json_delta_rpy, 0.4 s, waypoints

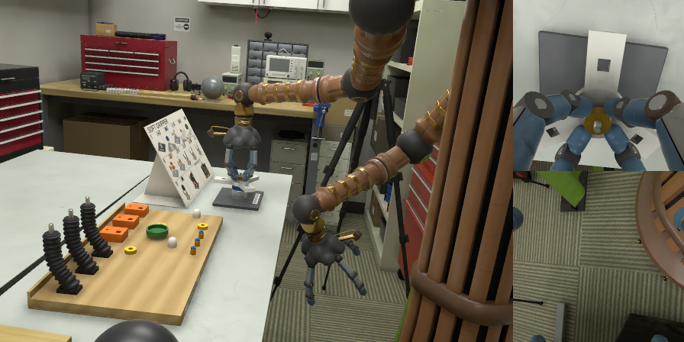R 361 16 620, 5 -52 -85, -13 84 -52, 195, tips 0 -110 179, 109 0 179, 0 109 179, -109 0 179. L 766 145 837, 0 -1 -100, 96 27 0, 27, tips 0 22 179, 23 0 179, 0 -25 179, -23 0 180. Base. Camera -601 907 1311, 82 -50 -28, -50 -86 7

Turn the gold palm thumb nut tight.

{"right": {"position": {"x": 0.1, "y": 0.1, "z": -0.1}, "rotation": {"roll": -0.1, "pitch": 0.0, "yaw": 0.0}, "index": {"index_x": -0.1, "index_y": 0.0, "index_z": 0.0}, "middle": {"middle_x": 0.0, "middle_y": -0.1, "middle_z": 0.0}, "ring": {"ring_x": 0.1, "ring_y": 0.0, "ring_z": 0.0}}, "left": {"position": {"x": 0.2, "y": 0.3, "z": -0.1}, "grip": 0.03, "thumb": {"thumb_x": 0.0, "thumb_y": -19.1, "thumb_z": -12.4}, "index": {"index_x": -28.8, "index_y": 0.3, "index_z": -18.9}, "middle": {"middle_x": -0.8, "middle_y": 33.3, "middle_z": -19.8}, "ring": {"ring_x": 30.3, "ring_y": 0.2, "ring_z": -20.5}}}
